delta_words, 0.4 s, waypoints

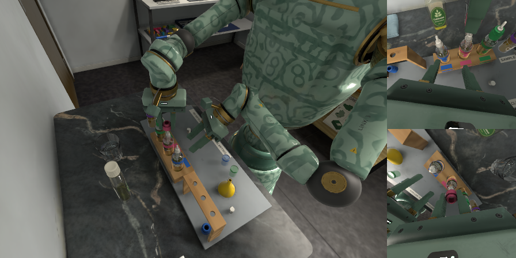R -57 429 404, 1 100 0, -100 1 -3, 25. L 24 487 387, -66 72 -23, -12 20 97, 54. Base. Camera 607, 4 74 67, 100 -6 0

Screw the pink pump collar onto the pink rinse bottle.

R left 1 down 1 away 1 ccw 48 close 9 L left 29 down 19 away 19 tipaway 5 ccw 8 tipleft 15 B500500500
